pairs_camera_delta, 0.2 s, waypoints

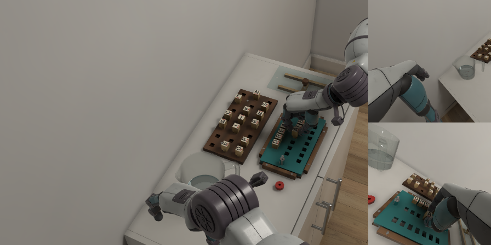R 330 18 1519, 3 63 77, -86 -38 34, 3, tips 21 42 153, 24 75 155, 9 56 78. L 10 214 1054, 9 66 75, 76 44 -48, 119, tips 22 14 152, 30 -130 154, 6 -130 154. Camera 1242, -9 -65 -75

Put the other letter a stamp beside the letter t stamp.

R: position x=+0 y=+3 z=+4 grip=-3 thumb thumb_x=+1 thumb_y=+10 thumb_z=-3 index index_x=+1 index_y=-10 index_z=-3 middle middle_x=+0 middle_y=+0 middle_z=+0 | L: position x=+0 y=+0 z=+0
